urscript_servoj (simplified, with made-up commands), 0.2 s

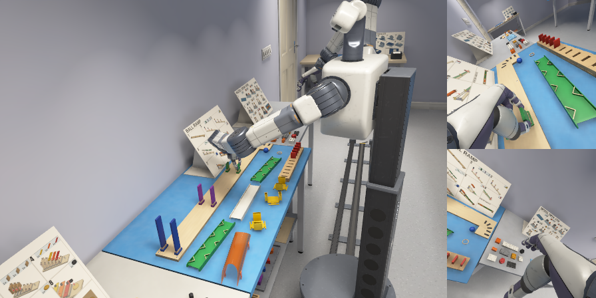R joints -7 146 -40 123 60 9 70, 409 -473 334, 0 0 -100, 100 0 0, 96, tips 15 -12 123, 21 106 124, 4 106 125, -13 107 122, -28 104 102. L joints 58 18 -78 54 -77 57 124, 580 38 54, -18 -4 -98, -20 98 0, 14, tips 15 -26 125, 15 -67 125, 6 -45 63, -10 -43 56, -22 -41 51. Torso joints 789. Base. Camera -291 1254 842, 56 -71 -42, -81 -58 -9
right: servoj([-0.1211, 2.5563, -0.6973, 2.1397, 1.0528, 0.1632, 1.2254])
right: rq_move(0)
right: set_thumb([0.015, -0.012, 0.123])
right: set_index([0.021, 0.106, 0.124])
right: set_middle([0.004, 0.106, 0.125])
right: set_ring([-0.013, 0.107, 0.122])
right: set_little([-0.028, 0.104, 0.102])
left: servoj([1.0169, 0.3218, -1.3552, 0.9398, -1.3504, 0.9950, 2.1680])
left: rq_move(217)
left: set_thumb([0.015, -0.026, 0.125])
left: set_index([0.015, -0.067, 0.125])
left: set_middle([0.006, -0.045, 0.063])
left: set_ring([-0.010, -0.043, 0.056])
left: set_little([-0.022, -0.041, 0.051])
set_torso([0.789])
set_base([0.000, 0.000, 0.0000])

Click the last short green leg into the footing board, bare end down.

right: servoj([-0.1216, 2.5551, -0.6965, 2.1393, 1.0529, 0.1622, 1.2251])
left: servoj([1.0227, 0.3291, -1.3562, 0.9535, -1.3513, 0.9982, 2.1786])
left: rq_move(200)
left: set_thumb([0.015, -0.021, 0.124])
left: set_index([0.015, -0.073, 0.125])
left: set_middle([0.006, -0.044, 0.063])
left: set_ring([-0.010, -0.043, 0.057])
left: set_little([-0.021, -0.041, 0.051])
set_base([0.000, 0.000, 0.0002])
